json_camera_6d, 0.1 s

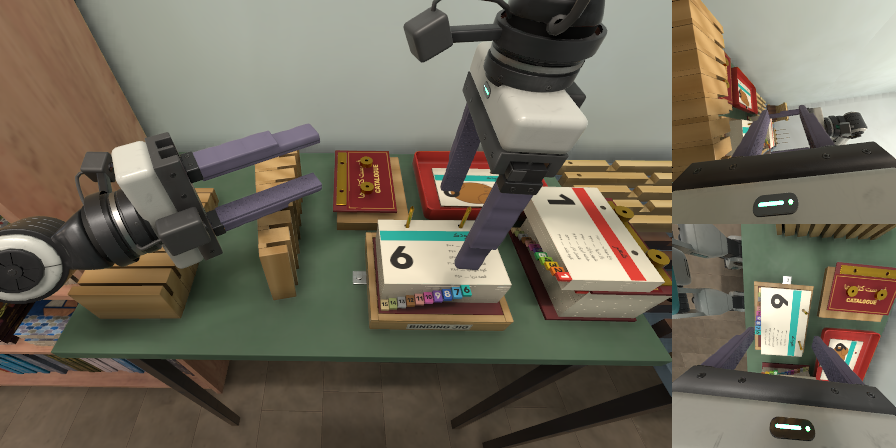R 145 -9 370, -1 65 76, 8 -76 64, 108. L -32 -68 351, 87 -38 32, 0 -64 -77, 56. Base. Head 0 50. Camera 421, 0 -64 -77
{"right": {"position": [0.145, -0.009, 0.370], "rotation": [-0.996, -0.068, 0.050, 0.084, -0.761, 0.643], "gripper": 0.108}, "left": {"position": [-0.032, -0.068, 0.351], "rotation": [-0.492, -0.667, 0.559, 0.002, -0.643, -0.766], "gripper": 0.056}, "base": [0.000, 0.000, 0.000], "head": [0.001, 0.871]}

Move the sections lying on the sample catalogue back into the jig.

{"right": {"position": [0.180, -0.022, 0.358], "rotation": [-0.941, -0.258, 0.221, 0.339, -0.720, 0.606], "gripper": 0.108}, "left": {"position": [-0.032, -0.068, 0.351], "rotation": [-0.490, -0.669, 0.559, 0.002, -0.642, -0.766], "gripper": 0.056}, "base": [0.000, 0.000, 0.000], "head": [0.000, 0.871]}
